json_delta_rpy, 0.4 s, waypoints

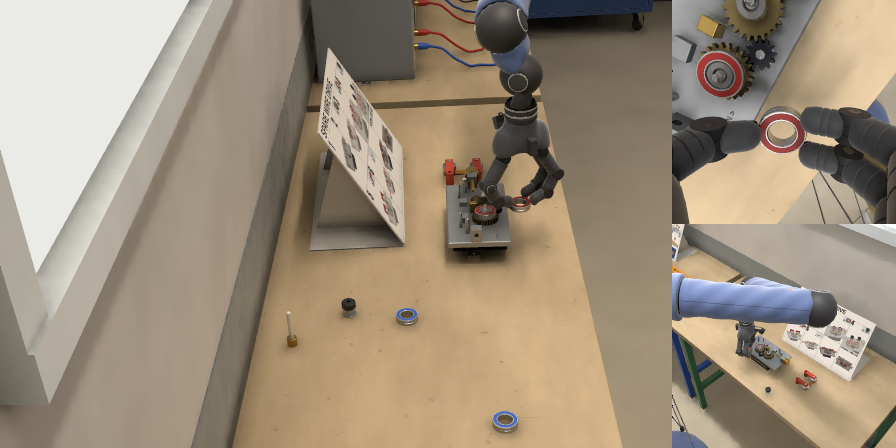R 503 -275 99, 0 1 -100, -94 -34 0, 28, tips 0 -29 159, 15 21 160, -15 23 160. Base. Camera 829 1416 1124, 2 -85 -52, -100 3 -8

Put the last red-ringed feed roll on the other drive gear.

{"arm": {"position": {"x": 52.5, "y": -67.7, "z": 8.0}, "rotation": {"roll": -0.1, "pitch": 0.1, "yaw": -22.4}, "grip": 0.09, "thumb": {"thumb_x": 0.0, "thumb_y": 9.2, "thumb_z": -4.3}, "index": {"index_x": 0.0, "index_y": -6.6, "index_z": -3.1}, "middle": {"middle_x": 0.0, "middle_y": -7.6, "middle_z": -3.3}}, "base": {"forward": -0.1, "left": 0.0, "turn_left": 0.0}}
